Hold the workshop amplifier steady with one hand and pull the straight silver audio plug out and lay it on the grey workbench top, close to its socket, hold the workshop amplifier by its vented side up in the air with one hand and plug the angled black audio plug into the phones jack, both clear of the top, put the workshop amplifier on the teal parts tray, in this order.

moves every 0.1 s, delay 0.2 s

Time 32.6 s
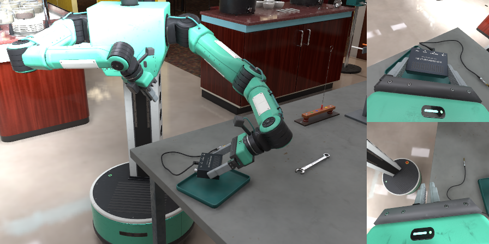C525 R476626563541582540575494434012e365587572 L521653492420558514516499599100e559614579

L499497500
hold
hold
L499503502
L500510502
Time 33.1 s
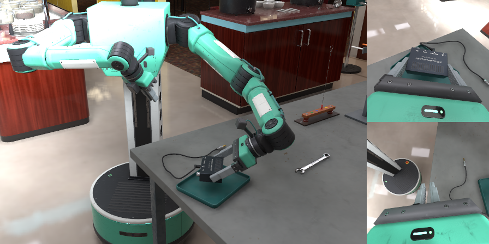C525 R476626564541582540575494434012e365587572 L522654491419558511514499599100e559614578

L500517502
L500519502500500501500
L499516502
L499511502
L499505502
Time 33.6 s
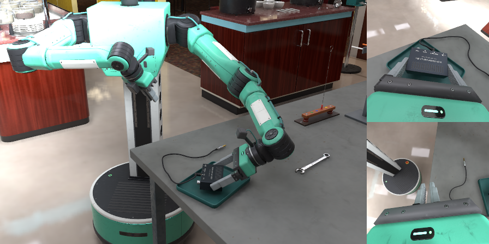C525 R476626563541582540575494434012e365587572 L522663491419557512514499599100e555616576

L499501502
L499501502
hold
hold
L498502502500500499510
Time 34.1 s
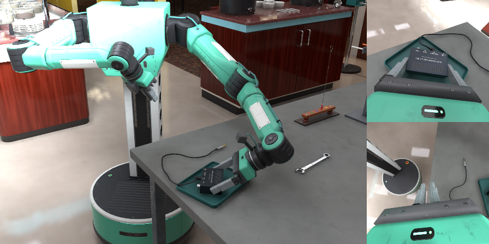C525 R476626564541582540575494434012e365587572 L522664491419557512514500599100e553617576

hold
hold
hold
L500495503
L501491502
L502485502
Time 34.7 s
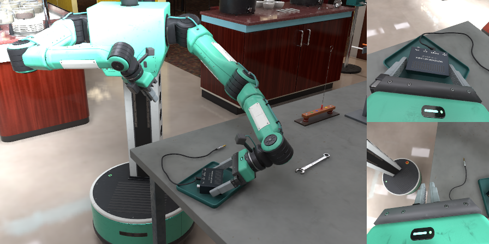C525 R476626563541582540575494434012e365587572 L522665491419558512514499599110e553617576

L503478501
L507472501
L510466501
L513464501
L515464500
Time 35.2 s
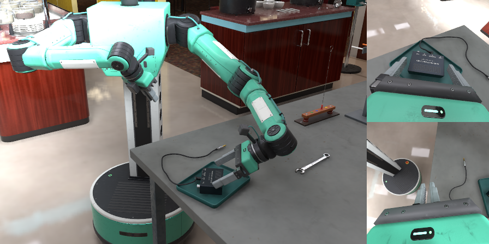C525 R476626564541582540575494434012e365587572 L525654490419558512514499599110e557612577

L514469500
L509479501
L504489502
hold
L499498502
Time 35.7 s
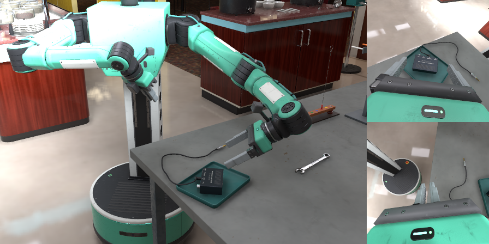C525 R476626564541582540575494434012e365587572 L532640489419558512514499599110e558605575

hold
hold
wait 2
L498499503
hold
hold
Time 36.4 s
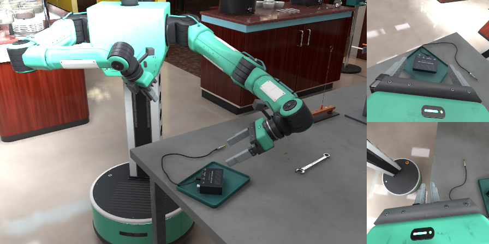C525 R476626564541582540575494434012e365587572 L532639489419558512514499599110e558605575

hold
hold
hold
hold
hold
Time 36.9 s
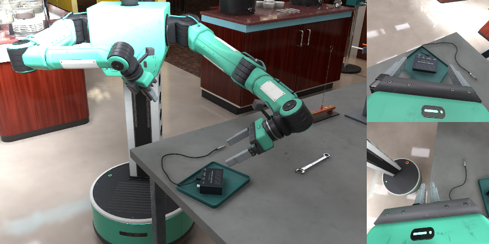C525 R476626564541582540575494434012e365587572 L532639490419558512514499599110e559605575

hold
hold
hold
hold
hold
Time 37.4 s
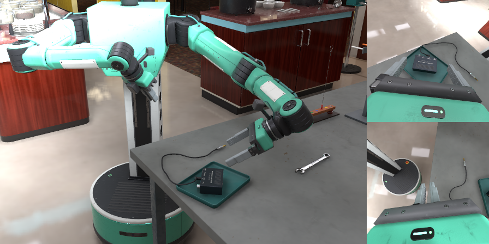C525 R476626564541582540575494434012e365587572 L532639490419558512514499599110e559605575

done
